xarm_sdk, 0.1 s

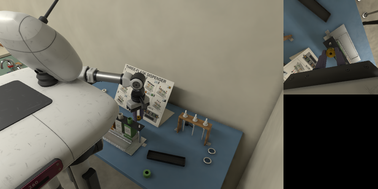R 564 -4 184, -1 1 -100, -94 34 1, 27. Base. Camera -49 -482 852, 67 49 -56, 59 -81 -1
arm.set_servo_cartesian([563.8, -4.4, 183.7, 179.4, 0.6, -110.0])
arm.set_gripper_position(208)
base.move(0.0, 0.0, 0.0)

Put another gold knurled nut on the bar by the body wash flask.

arm.set_servo_cartesian([559.6, -13.9, 165.6, 179.6, 0.1, -103.8])
arm.set_gripper_position(0)
base.move(-0.1, 0.1, 0.0)
